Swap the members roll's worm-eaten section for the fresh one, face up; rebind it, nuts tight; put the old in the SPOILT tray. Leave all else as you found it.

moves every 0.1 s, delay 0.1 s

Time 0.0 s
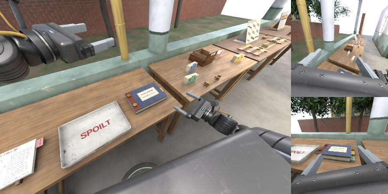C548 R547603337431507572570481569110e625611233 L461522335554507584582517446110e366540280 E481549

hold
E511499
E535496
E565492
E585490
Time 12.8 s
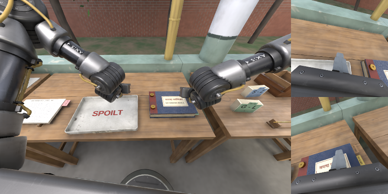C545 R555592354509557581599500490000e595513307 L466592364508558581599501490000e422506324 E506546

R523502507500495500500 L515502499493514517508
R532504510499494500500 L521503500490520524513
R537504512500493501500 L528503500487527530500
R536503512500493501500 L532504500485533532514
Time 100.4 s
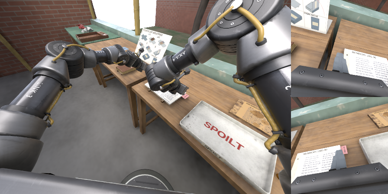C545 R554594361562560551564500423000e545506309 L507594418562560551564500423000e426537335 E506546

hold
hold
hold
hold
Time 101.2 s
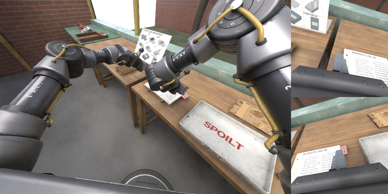C545 R554594361562560551564500423000e544506309 L507595418562560551564500423000e426537334 E506546

R502515498 L504515498
R504526498 L506526497
R505532498500501500500 L507533497500501500500
R505534498 L507534497
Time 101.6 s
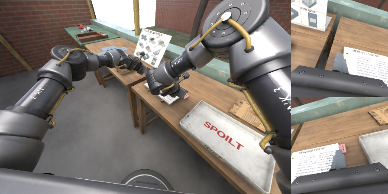C545 R555604360562560550563500422000e544513312 L509604417562560551564500423000e428543335 E506546

R504532497 L506532497
R503526498 L504526497
R500519499 L503520498
R498511502 L503510497
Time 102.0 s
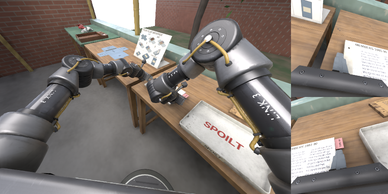C545 R556615360562560550563500422000e543522315 L511615416562560550563500422000e430551335 E506546

R496506504 L504505495
R495501506 L504501494
R495499505 L505499494
R495496505 L505496494
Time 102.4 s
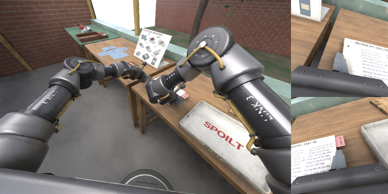C545 R555616361563560549562499422000e542524316 L512616415561560551564501423000e430551335 E506546

R496490504e496490496 L506490494
R496477503e500479493 L506477494
R497465502 L506466493
R500461500502496501500 L506462487499500499500
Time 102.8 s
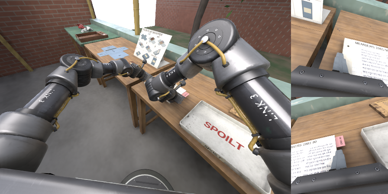C545 R555609361563560549562498422000e542518313 L511609415560560552565501424000e429546335 E506546

R505466497501493501500 L506467480499497499500
R511478495501489501500 L506478471499492499500
R516488493501486501500 L506488463499489499500e489479496
R518494491501484501500 L506494457499488499500e494482497
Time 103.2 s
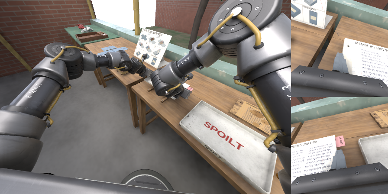C545 R561600359557560556571498430000e552507310 L511600407553560559573502432000e424537334 E506546

R517495491501484501500 L506495456499487498500e500485498
R516495491502484501500 L507495456498487498500
R515495491501484502500 L508495456498487499500
R514495492501483502500 L509496455499487499500
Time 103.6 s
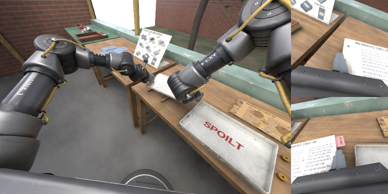C545 R569599354544561566584498445000e565502308 L511599391540560569586501449000e425531333 E506546

R514495492501483502500 L510496454499487499500
R512495492501484502500e553499490 L511495454499487498500
R511495492501484502500e566506487 L511495454499487498500e551482493
R509495493501483502500e578515482 L512494454500487498500e562473484
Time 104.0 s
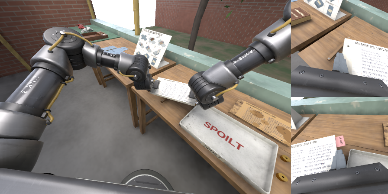C545 R576597350530561573593498464000e586502304 L511598375526561575594501467000e440526331 E506546

R509496493501483502500e588524473 L514494454500487499500e572466476
R508495493501483502500e592534464 L515494454500486499500e575465467
R506495492501483502500e590542456 L515495455500486498500e572468461
R502494494502486503500e573539456 L513495463500489497500e559474462
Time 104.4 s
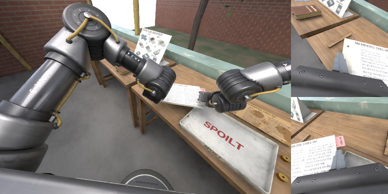C545 R582596347514561578599497484000e619513292 L513596358509561579599502487000e467512320 E506546

R499494495502489503500 L511496472500493498500e542481468
R494495498501493502500 L507498484500496498500e524490480
R492496500
hold
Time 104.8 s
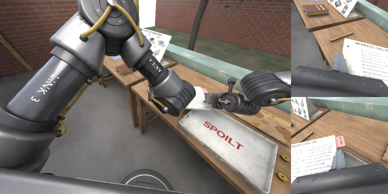C545 R584595346508561579600498492000e632520283 L515595351502560580600502496000e478507311 E506546

hold
hold
hold
hold
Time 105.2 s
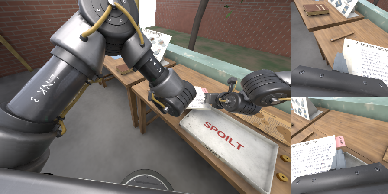C545 R584595346508561579600498492000e632520283 L515595351502560580600502496000e478507311 E506546

L506499498
hold
hold
hold
B495500501
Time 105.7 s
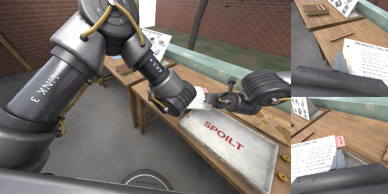C545 R584595346508561579600498492000e632520283 L515595351502560580600502496000e478507311 E506546

B484500503
R492497497501498502500 B472500505
R492495495 B461500507
B452500509
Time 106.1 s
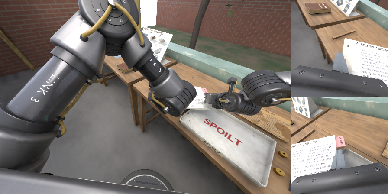C545 R584596346507561579600498492000e632520282 L515595351502561579600502496000e478507310 E506546

B445499511
B439499513
B435499512
B434499512
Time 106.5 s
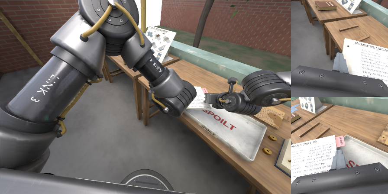C545 R584596346507561579600498492000e633520282 L515595351502561580600502496000e479507310 E506546

B436499512
B439499511
B446500510
B453500508
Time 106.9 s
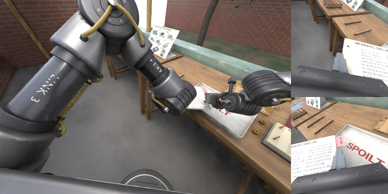C545 R584595346507561579600498492000e633521282 L515595351502560580600502496000e479507311 E506546

B464500507
B475500506
B488500503
B497500498
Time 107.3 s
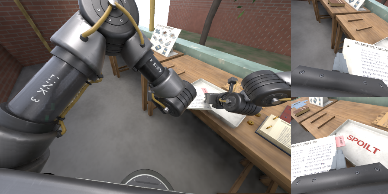C545 R584595347507560579600498492000e633521283 L515595351502560580600502496000e479507312 E506546

B499500489
B498500477
B497500465
R494496496 L508497495 B496500454
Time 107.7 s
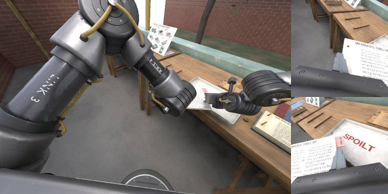C545 R584595346507561579600498492000e633521282 L515595351502561580600502496000e479507311 E506546

B495500445
R494498499 L508499499 B495500437
B494500430
B493500426
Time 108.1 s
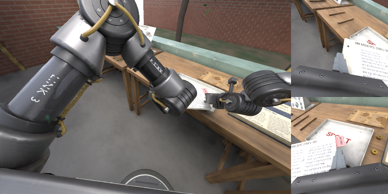C545 R584596346507561579600498492000e633521281 L515595351502561580600502496000e479507311 E506546

R493497498 B493501422
L507498497 B493501422
B493501422
L506499498 B493501425
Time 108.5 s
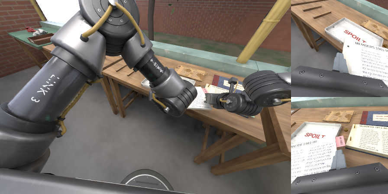C545 R584596346507561579600498492000e633521281 L515595351502561580600502496000e479507311 E506546

B494501428
B494500434
B495500443
L505499499 B495500451
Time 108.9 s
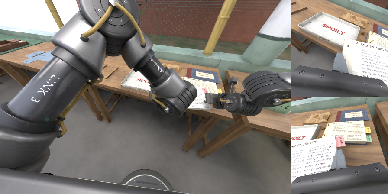C545 R584595346507561579600498492000e633521282 L515595351502561580600502496000e479507311 E506546

R491498500 B496500461
B498500471
R491497500 L505499499 B499500483
R490498502 L504499499 B501500494
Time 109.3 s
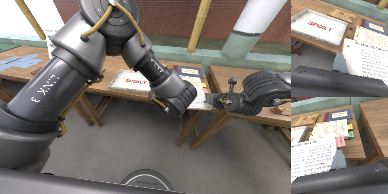C545 R584595346507561579600498492000e633521282 L515595351502560580600502496000e478508311 E506546

L504499499 B508500497
B520500493
B533500488
B544500484
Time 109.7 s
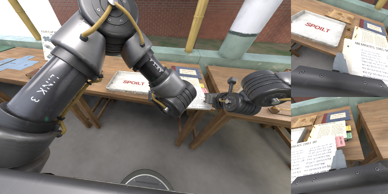C545 R584595347508560579600498492000e633521284 L515595351502560580600502496000e479507312 E506546

R494500503 B553499481
B560499478
R493498499 B562499478
B563499477
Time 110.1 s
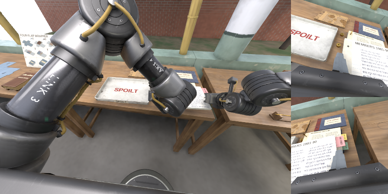C545 R584595346507561579600498492000e633521282 L515595351502561580600502496000e479507311 E506546

B562499477
L507499498 B558499479
B550499482
R492496498 B540499485
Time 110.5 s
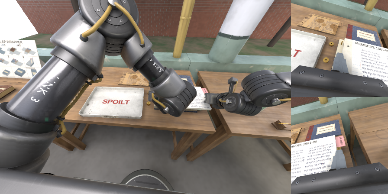C545 R584596346507561579600498492000e632521281 L515596351502561579600502496000e478507310 E506546

B529500490
B516500495
R491496498 L505497496
hold
